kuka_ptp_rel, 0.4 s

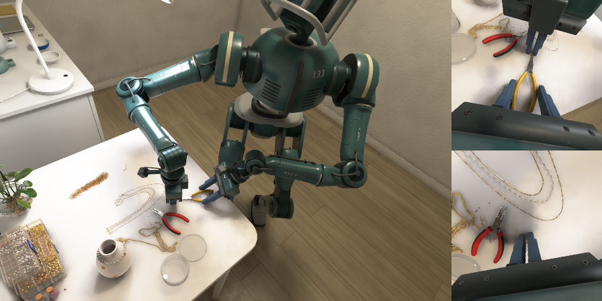R joints 40 64 -51 111 -111 91 -66, 395 -323 12, -1 -1 -100, -96 -28 1, 6. L joints 57 1 -89 94 40 -51 -156, 362 -225 17, 21 -67 -71, -95 -30 0, 45. Torso joints 297. Camera 856 -214 784, -68 4 -74, -8 99 13

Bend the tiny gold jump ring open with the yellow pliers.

R: PTP_REL {A1 0.83, A2 0.15, A3 0.49, A4 0.31, A5 0.80, A6 1.09, A7 0.04}
R: GRIP(4.2)
L: GRIP(30.4)
